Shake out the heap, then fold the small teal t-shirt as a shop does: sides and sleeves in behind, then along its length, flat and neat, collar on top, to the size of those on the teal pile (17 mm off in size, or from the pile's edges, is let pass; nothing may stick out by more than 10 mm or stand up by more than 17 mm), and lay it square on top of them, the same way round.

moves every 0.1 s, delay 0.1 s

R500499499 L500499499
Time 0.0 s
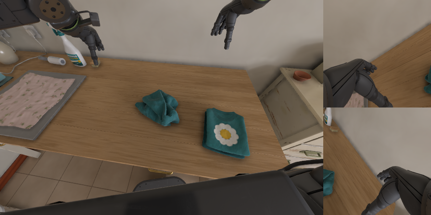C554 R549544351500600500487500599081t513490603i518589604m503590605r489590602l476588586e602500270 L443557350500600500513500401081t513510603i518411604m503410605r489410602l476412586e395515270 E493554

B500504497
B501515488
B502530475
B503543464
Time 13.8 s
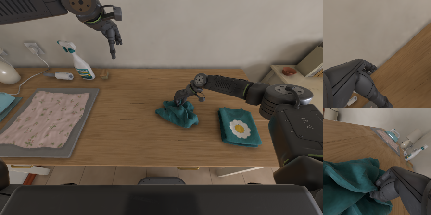C555 R527641353500600500400500503000t512529605i519543606m503541607r490539603l476540592e590568300 L459557356500600500500500400081t513510603i518411604m503410605r489410602l476412586e400515283 E500554

hold
hold
R500492499
R500484499500501500500
R500475499500502500500
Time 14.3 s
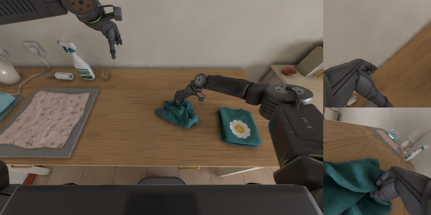C555 R527641353500600499400500503000t512530605i518543606m502541607r490539603l476540592e590568300 L459557356500600500500500400081t513510603i518411604m503410605r489410602l476412586e400515283 E500554

R499470499500503500500
R499466499500504500500
R498462499500504500500e507477500
R498459499500504500500e508475498
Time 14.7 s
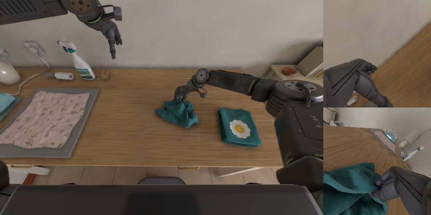C555 R527631353500600500400500506000t512530605i518543606m502541607r490539603l476540592e593563299 L459557356500600500500500400081t513510603i518411604m503410605r489410602l476412586e400515283 E500554

R498456499500504500500e507474498
R498453500500505500500e506475498
R497450500500505501500e506475498
R496448500501506501500e505475497
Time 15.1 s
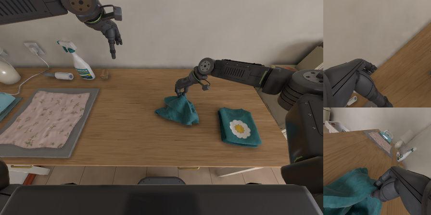C555 R526619353500600500400500510000t512530605i518543606m502541607r490539603l476540592e595554298 L459557356500600500500500400081t513510603i518411604m503410605r489410602l476412586e400515283 E500554

R496446500501506502500e505475496
R496445500502507506500e508477493
R497443500504508510500
R497442500505508514500
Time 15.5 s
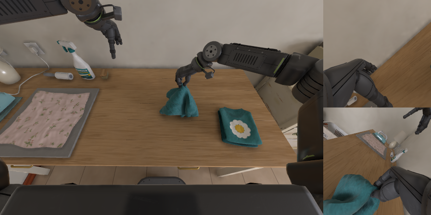C555 R524600354498600501402498518000t512530605i518543606m502541607r490539603l476540592e598546297 L459557356500600500500500400081t513510603i518411604m503410605r489410602l476412586e401515283 E500554

R497442501506509515500
R496443502506509516500
R495444502506509516500e511490489
R494444503505508516500e508489491
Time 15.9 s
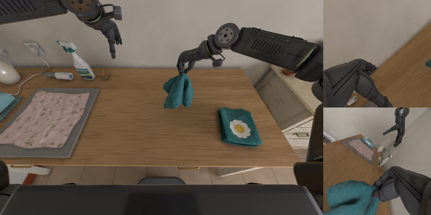C555 R523583355484598508405483526000t511530605i518543606m502541607r490539603l476540592e603541292 L459556356500600500500500400081t513510603i518411604m503410605r489410602l476412586e400515283 E500554

R494445503505508515500
R494447503505508514500
R494449503506508514500
R494451504506508514500
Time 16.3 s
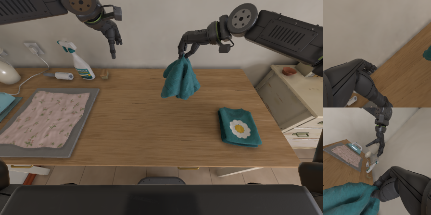C555 R521565356468594516412465533000t511530605i518543606m502542607r490538603l476540592e606538289 L459557356500600500500500400081t513510603i518411604m503410605r489410602l476412586e400515283 E500554

R494454504505507513500e501490496
R494457504504507512500
R494460504504506511500
R494464503504506510500
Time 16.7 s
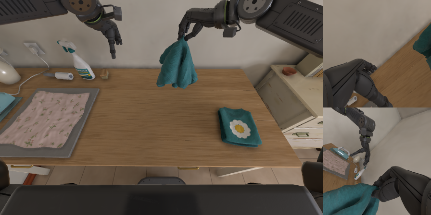C555 R518548358456587525422450538000t511530605i518543606m502542607r490538603l476540592e607534287 L459557356500600500500500400081t513510603i518411604m503410605r489410602l476412586e400515283 E500554

R494467503504506509500
R495470502504505508500
R495474502503504507500
R497483501502502505500
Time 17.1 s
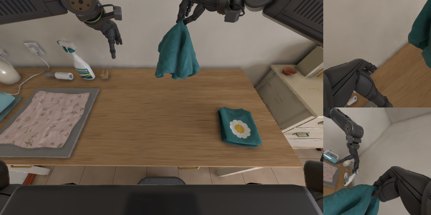C555 R516535360448579532432439541000t511530605i518543606m502542607r490538603l476540592e606531287 L459557356500600500500500400081t513510603i518411604m503410605r489410602l476412586e400515283 E500554

R498491500501501503500
hold
hold
hold
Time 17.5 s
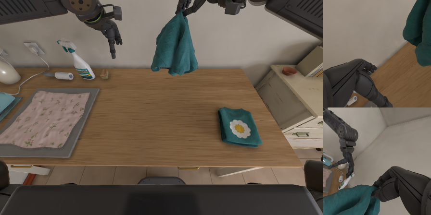C555 R515531361445576535435435541000t511530605i518543606m502542607r490538603l476540592e606530287 L459557356500600500500500400081t513510603i518411604m503410605r489410602l476412586e401515283 E500554

hold
hold
hold
hold
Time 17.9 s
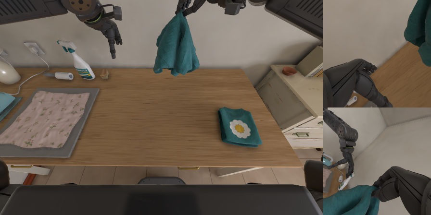C555 R515531361445576535436435541000t511530605i518543606m502542607r490538603l476540592e606531287 L459557356500600500500500400081t513510603i518411604m503410605r489410602l476412586e400515283 E500554

hold
R500499498
hold
hold
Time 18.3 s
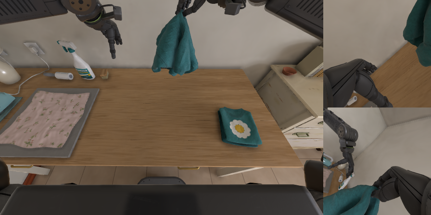C555 R515531361445576535436435541000t511530605i518543606m502542607r490538603l476540592e606531287 L459557356500600500500500400081t513510603i518411604m503410605r489410602l476412586e400515283 E500554

hold
hold
hold
hold
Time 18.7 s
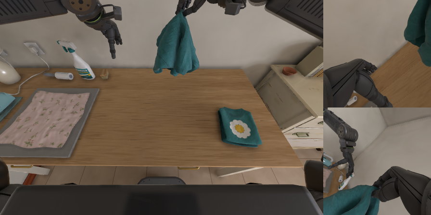C555 R515531361445576535436435541000t511530605i518543606m502542607r490538603l476540592e606531287 L459557356500600500500500400081t513510603i518411604m503410605r489410602l476412586e400515283 E500554

hold
hold
hold
hold
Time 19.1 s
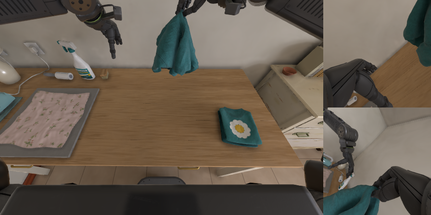C555 R515531361445576535436435541000t511530605i518543606m502542607r490538603l476540592e606531287 L459557356500600500500500400081t513510603i518411604m503410605r489410602l476412586e400515283 E500554

hold
hold
hold
hold
hold
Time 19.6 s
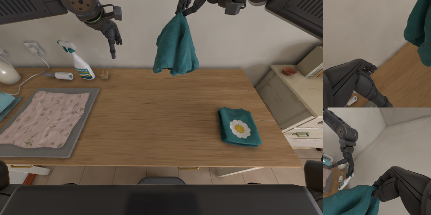C555 R515531361445576535436435541000t511530605i518543606m502542607r490538603l476540592e606531287 L459557356500600500500500400081t513510603i518411604m503410605r489410602l476412586e400515283 E500554

hold
hold
L503502497501499497500t500498501i500502501m500503500r500503500l500502501
L505504495502498494500t500492501i500508501m500508500r500508500l500506503
L507506494503497491500t500489501i500512501m500512500r500512500l500508504
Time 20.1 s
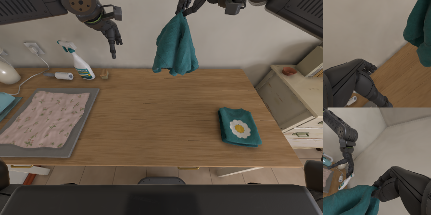C555 R515531361445576535436435541000t511530605i518543606m502542607r490538603l476540592e606531287 L459557356501600500500500400081t513510603i518411604m503411605r489411602l476413586e400515283 E500554

L508507493504496490500t500494500i500505500m500510500r500510500
L510509492504496488500t500496500i500504500m500505500r500505500l501505502
L511510491505496487500t500496500m500501500r500502500
L513511491505495485500t500485501i500508501m500503500
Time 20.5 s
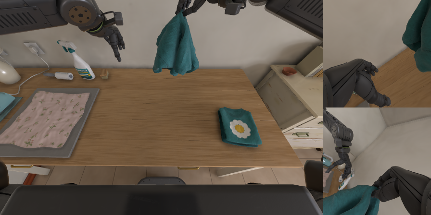C555 R515531361445576535435435541000t511530605i518543606m502542607r490538603l476540592e606531287 L463560354513599505505504400064t513500604i518422606m503423605r490423602l477422590e398517282 E500554

L513512490505495484500t500498500i500500499m500501500
L514513489506494483500t500491500i500504500m500504500
L515514489506494483500t500505499i500498499m500499500l500501501
L516515488506494482500i500499500m500499500
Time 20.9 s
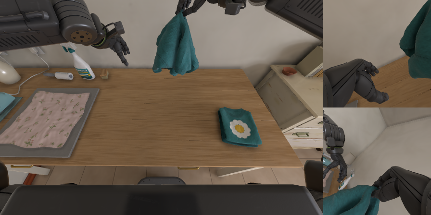C555 R515531361445576535435435541000t511530605i518543606m502542607r490538603l476540592e606531287 L468564351530594513513509401052t513491605i518426605m503426605r490424602l477423591e394521281 E500554

L517516488507494481500l499500500e493516500
L517517487507493480500t500503500l500499500
L518517487507493479500
L519517486507493479500
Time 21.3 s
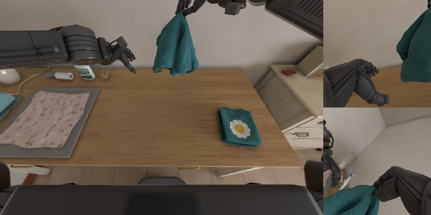C555 R515531361445576535435435541000t511530605i518543606m502542607r490538603l476540592e606531287 L474569348548585523523513403059t513497604i518425605m503424605r490424602l477422591e391527280 E500554

L519518487507493479500
L519518487507493479500
L520518487508493478500
L520518487508493478500
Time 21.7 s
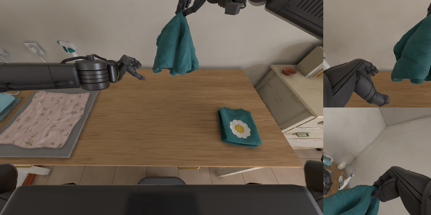C555 R515531361445576535435435541000t511530605i518543606m502542607r490538603l476540592e606531287 L480574345563571532532514406060t513497604i518425605m503424605r490424602l477422591e390536283 E500554

L520518486508493478500
Re499500501 L519518487507493479500e510546513
L519517487507493479500e513552511
L519516488507493480500e515555509
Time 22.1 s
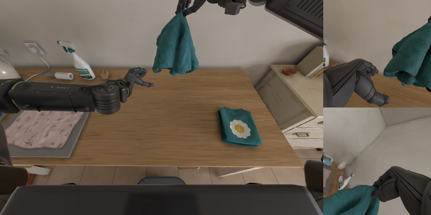C555 R515531361445576535436435541000t511530605i518543606m502542607r490538603l476540592e606530287 L488580341576548544544512411060t513497604i518425605m503424605r490424602l477422591e392550287 E500554

L518516488507493481500e517557505
L517515489507494482500e518556501
L516515489506494483500e519555497
L515514490506495484500e519552494
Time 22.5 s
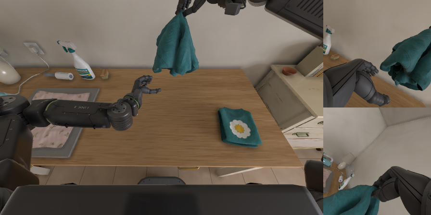C555 R515531361445576535436435541000t511530605i518543606m502542607r490538603l476540592e606530287 L493584338580530552552509415060t513497604i518425605m503424605r490424602l477422591e397568289 E500554

L514513490505495485500e520549491
L513512491505495486500e519545489
L512511492505496487500e519544485
L511510493504496489500e518542482
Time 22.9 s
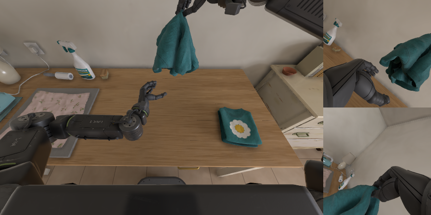C555 R515531361445576535436435541000t511530605i518543606m502542607r490538603l476540592e606530287 L499589335580511559559503419060t513497604i518425605m503424605r490424602l477422591e403585287 E500554

L509508494504497491500e517538481
L506505495502497494500e512526486
Le506514492
hold
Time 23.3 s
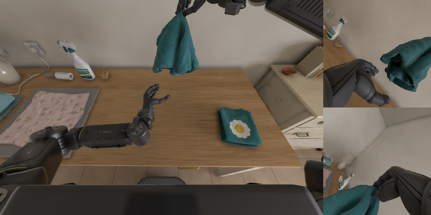C555 R515531361445576535436435541000t511530605i518543606m502542607r490538603l476540592e606530287 L501591334578501562562500422060t513497604i518425605m503424605r490424602l477422591e409597281 E500554

hold
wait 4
L499498498
hold
hold
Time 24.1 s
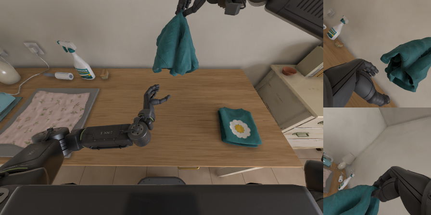C555 R515531361445576535436435541000t511530605i518543606m502542607r490538603l476540592e606530287 L501591333578500562562500422060t513497604i518425605m503424605r490424602l477422591e409599280 E500554

hold
L501500502502501498500t500497500i500503500m500503500r500503500l500502501e501506495
L503499505503502496500t500495500i500505500m500505500r500505500l500504501e504512490
L505498508504503494500t500495500i500505500m500505500r500505500l500504501e507520483
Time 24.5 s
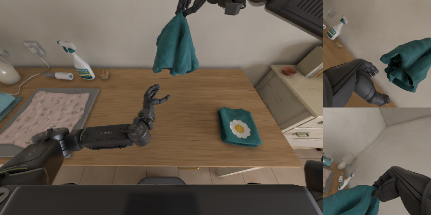C555 R515531361445576535436435541000t511530605i518543606m502542607r490538603l476540592e606530287 L502591334578499562562500422057t513496604i518426605m503426605r490425602l477423591e409599280 E500554

L506497510505503493500t500495500i500505500m500505500r500505500l500505500e511524479
L506495511506503492500t500495500i500503500m500501500e515528475
L505492512507503491500t501485498i500508499m500504499e519530472
L504489512507504490500t500498500i500502500m500501500e524531470
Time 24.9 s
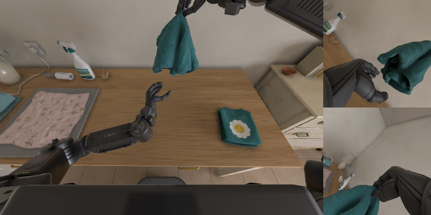C555 R515531361445576535436435541000t511530605i518543606m502542607r490538603l476540592e606530287 L504589337580489559559500419045t513489604i518432605m504431605r490431602l477430592e413606274 E500554

L503487512508504490500t500503500i500498500e528531469
L502485512508504490500e530527472
L501483511507503491500e530522478
L500479509505502493500e525514488
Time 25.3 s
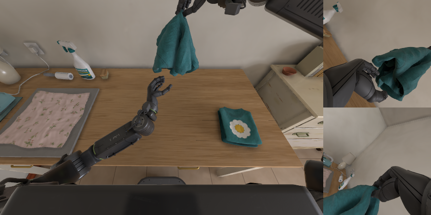C555 R515531361445576535436435541000t511530605i518543606m502542607r490538603l476540592e606530287 L505584342581475553555500416044t513488604i518432605m504432605r490431602l477430592e421616264 E500554

L499474508e519507499
L499470506e514502506
L498468505e512499510
L498470503500500500500e511499510
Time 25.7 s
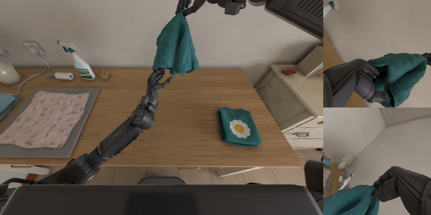C555 R515531361445576535436435541000t511530605i518543606m502542607r490538603l476540592e606530287 L505577345581470551554500416044t513489604i518432605m504432605r490431602l477430592e428619262 E500554

L498473502e511499508
L499482500e508500506
L499490500e505500503
hold
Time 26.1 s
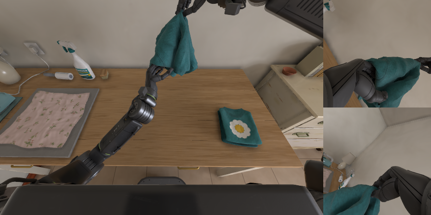C555 R515531361445576535436435541000t511530605i518543606m502542607r490538603l476540592e606530287 L505568346581470551554500416044t513489604i518432605m504432605r490431602l477430592e431619265 E500554

hold
hold
hold
hold
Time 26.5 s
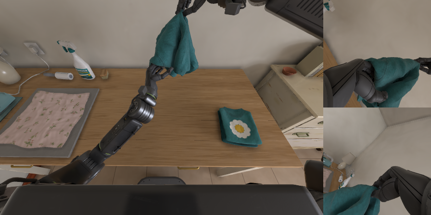C555 R515531361445576535436435541000t511530605i518543606m502542607r490538603l476540592e606530287 L505568346581470551554500416044t513489604i518432605m504432605r490431602l477430592e432619265 E500554

hold
hold
hold
hold
hold
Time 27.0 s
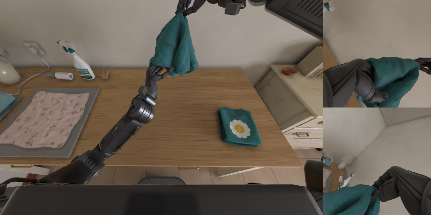C555 R515531361445576535436435541000t511530605i518543606m502542607r490538603l476540592e606530287 L505568346581470551554500416044t513489604i518432605m504432605r490431602l477430592e432619265 E500554

hold
L498496499t500498500i500502500m500502500r500502500l500502500
L496494499t500495500i500505500m500505500r500505500l500506500e502500501
L496494499499500500500i500505500m500505500r500505500e502500501
Lt500496500i500505500m500505500r500505500l500506500
Lt500496500i500505500m500505500r500505500l500506500
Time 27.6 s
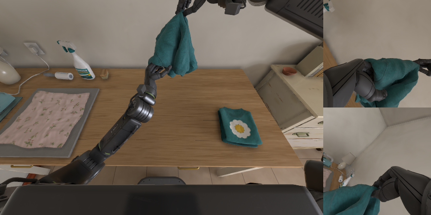C555 R515531361445576535436435541000t511530605i518543606m502542607r490538603l476540592e606530287 L504566346581470551554500416036t513485604i518436605m504437605r490436602l477435592e432619265 E500554

Li500504500m500505500r500505500l500505500
Lt499497500i500505500m500505500r500505500l500505500
Lt499496500i500504500m500505500r500505500l500505500
Li500504500m500505500r500505500l500505500
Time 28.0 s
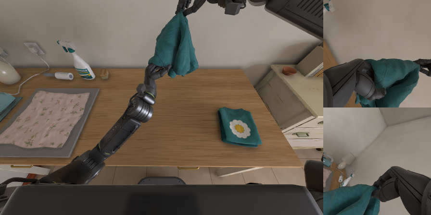C555 R515531361445576535436435541000t511530605i518543606m502542607r490538603l476540592e606530287 L504566346581471551554500416026t513481604i518442605m504443605r490442602l477442592e432619265 E500554

Lt500496500i500505500m500505500r500505500l500505500
Lt500496500m500505500r500505500l500505500
Lt500496500i500505500m500505500r500505500l500505500
Lt500496500i500505500m500505500r500505500l500505500
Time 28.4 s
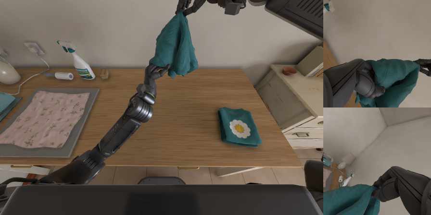C555 R515531361445576535436435541000t511530605i518543606m502542607r490538603l476540592e606530287 L504566346581471551554500416017t512477604i517447605m504448605r490448602l477448592e432619265 E500554

Lt500496500i500505500m500505500r500505500l500505500
Lt500495500i500505500m500505500r500505500l500505500
Lt500495500i500505500m500505500r500505500l500505500
Lt500495500i500505500m500506500r500505500l501505500
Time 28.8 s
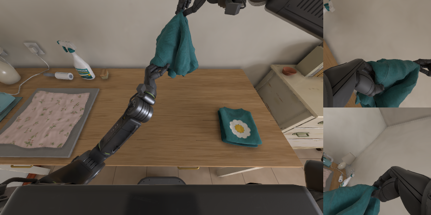C555 R515531361445576535436435541000t511530605i518543606m502542607r490538603l476540592e606530287 L504566346581471551554500416004t513472604i517454606m504455606r490455602l476455592e432619265 E500554

Lt500495500i500506499m500506499r500506500l501505500
Lt500493500i500507498
Lt501492498i500505499
Lt502477491i499512495m501508496
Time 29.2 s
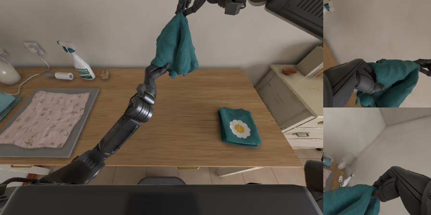C555 R515531361445576535436435541000t511530605i518543606m502542607r490538603l476540592e606530287 L504566346581471551554500416001t512471606i518457606m503458607r490461603l477460592e432619265 E500554

Lt504465481i497520490m501513493
Lt506459477i496521489m501515492
hold
hold
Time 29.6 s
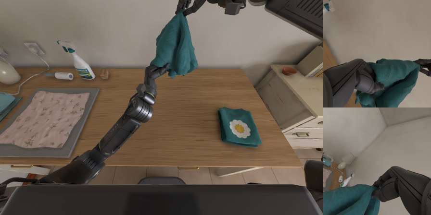C555 R515531361445576535436435541000t511530605i518543606m502542607r490538603l476540592e606530287 L504566346581471551554500416000t513471606i518458605m504458607r490462602l477461592e432619265 E500554

hold
hold
hold
hold
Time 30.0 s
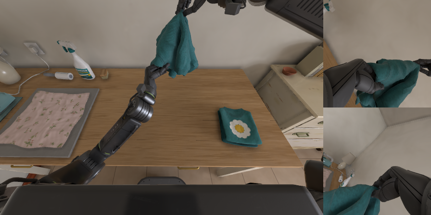C555 R515531361445576535436435541000t511530605i518543606m502542607r490538603l476540592e606530287 L504566346581471551554500416000t512470606i518458605m503458607r490462602l477461592e432619265 E500554

hold
hold
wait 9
L492492498
R500500498 L484484497
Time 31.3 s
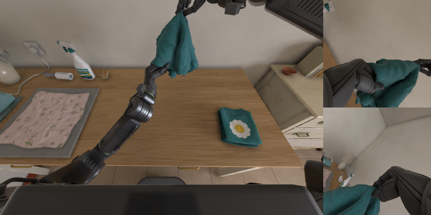C555 R515531361445576535436435541000t511530605i518543606m502542607r490538603l476540592e606530287 L504566346581471551554500416000t512470606i518458605m503458607r490462602l477461592e432619265 E500554

L476476497
R500501498 L471472497e473485513
R500501498 L469469497e470482514
L469469497501500500500e469480513
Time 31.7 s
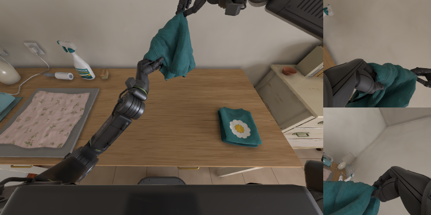C555 R515531361445576535436435541000t511530605i518543606m502542607r490538603l476540592e606531287 L497559345581471551554499416000t512470606i518458606m503458607r490462602l477461592e426616267 E500554

R501501498 L474471497e474481512
R501501497 L480474497501500501500e478482512
R502501497 L487478498503501505500
R502501497 L493480499505503510500
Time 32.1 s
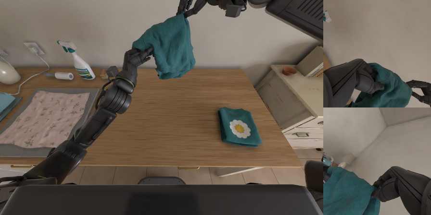C555 R516532361445576535436435541000t511530605i518543606m502542607r490538603l476540592e606531286 L488550345581471551554501416000t512470606i518458606m503458607r490462602l477461592e417610272 E500554

R502501498 L496482500507504514500
R501502498 L497483500508505516500
R501502498 L497483499509506518500
R502502497 L498483499509506518500
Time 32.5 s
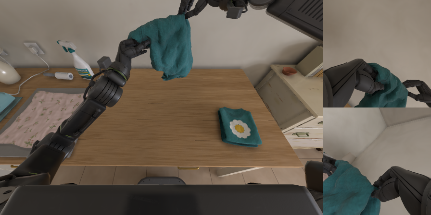C555 R517532360445576535436435541000t511530605i518543606m502542607r490538603l476540592e607531286 L487544345587480545549515414000t513470606i518458605m503458607r490462602l477461592e409602276 E500554

R502502497 L498483499509506519500
R502502497 L498483499509506519500
R502502497 L498484499509507520500e471452505
R502502497 L498483500509507520500e472450504
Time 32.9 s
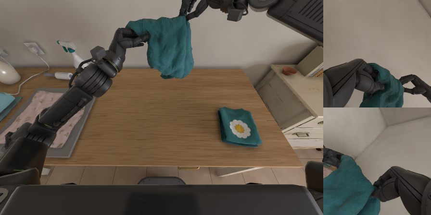C555 R517533360445576535436435541000t511530605i518543606m502542607r490538603l476540592e608532285 L487540345592494539539531413000t513471606i518458605m503459607r490462602l477461592e399589279 E500554

R502501497 L498484499510507520500e475449502
R503502497 L498484499510507521500e479450501
R503501497 L499485499510507521500e483451500
R503502497 L499485499510506521500e486450499
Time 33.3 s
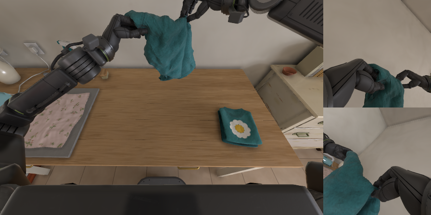C555 R518534359445576535436435541000t511530605i518543606m502542607r490538603l476540592e609533285 L487535345594514531520550416000t513471606i518458605m503459607r490462602l477461592e390573280 E500554

R502502497 L499486499510506521500e489450498
R502502497 L499487500510506521500
R502502497 L499488499509507521500
R503502498 L500488499509507520500
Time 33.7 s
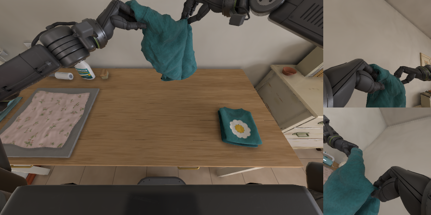C555 R519535359445576535436435541000t511530605i518543606m502542607r490538603l476540592e609533284 L487531345590533527501562421000t513471606i518458605m503459607r490462602l477461592e386557279 E500554

R503502498 L500489499509507520500
R503502497 L501489499509506519500
L500491499509505518500
R502501497 L504493497508506515500e514426484
